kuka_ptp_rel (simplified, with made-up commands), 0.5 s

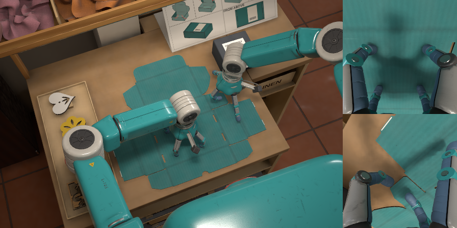R joints 99 32 -117 81 115 -50 -37, 500 -129 17, -1 5 -100, -3 100 5, 30, tips 0 -22 111, 93 0 112, 0 22 112, -96 0 108. L joints 77 28 -83 96 -101 78 -140, 409 51 14, 1 0 -100, -73 69 -1, 103, tips 0 58 123, 58 0 123, 0 -58 123, -58 0 123. Torso joints 465. Base. Camera -56 225 1168, 43 -13 -89, -33 -94 -2

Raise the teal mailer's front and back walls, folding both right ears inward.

R: PTP_REL {A1 -1.18, A2 -1.31, A3 -0.31, A4 -1.16, A5 -1.04, A6 1.08, A7 1.10}
R: GRIP(29.9)
L: PTP_REL {A1 -0.19, A2 -0.11, A3 -0.13, A4 -0.27, A5 -0.15, A6 -0.18, A7 -0.15}
L: SET_ring({ring_x -1.2, ring_y 0.0, ring_z -0.2})
